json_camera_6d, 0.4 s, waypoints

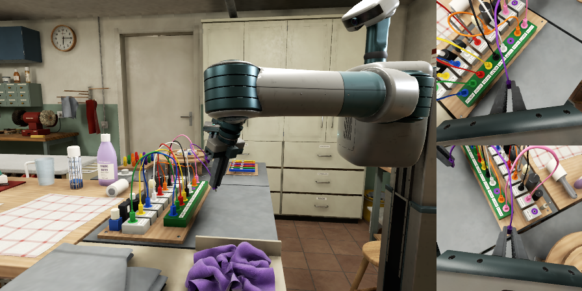R -45 54 1285, -26 95 -15, -74 -10 66, 12. L -11 127 969, -24 87 42, 76 -10 64, 12. Base. Camera 387, 0 -99 -16
{"right": {"position": [-0.045, 0.054, 1.285], "rotation": [-0.618, -0.286, -0.732, -0.740, -0.102, 0.664], "gripper": 0.012}, "left": {"position": [-0.011, 0.127, 0.969], "rotation": [-0.601, -0.474, 0.643, 0.763, -0.101, 0.639], "gripper": 0.012}, "base": [0.000, 0.000, 0.000]}

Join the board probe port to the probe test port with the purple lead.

{"right": {"position": [-0.142, 0.061, 1.292], "rotation": [-0.603, -0.627, -0.493, -0.542, -0.131, 0.830], "gripper": 0.000}, "left": {"position": [-0.061, 0.106, 1.080], "rotation": [-0.629, -0.736, 0.250, 0.491, -0.127, 0.862], "gripper": 0.000}, "base": [0.000, 0.000, 0.000]}
